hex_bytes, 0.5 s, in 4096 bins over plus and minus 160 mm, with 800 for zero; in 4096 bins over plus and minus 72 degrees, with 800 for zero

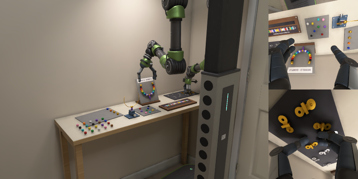R 461 678 2123, -12 99 -6, 9 -5 -100, 21, tips 0 -20 129, 12 19 131, -12 18 131. L 89 444 1743, 7 100 0, -94 7 -34, 100, tips 0 59 146, 12 -58 147, -12 -58 147. Base. Camera 1487, 0 29 96, 100 1 0

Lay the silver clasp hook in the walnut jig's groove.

7C08036FB800800800D5C800800800800800800800800800800800800800800800341800800800800800800800800800800800800
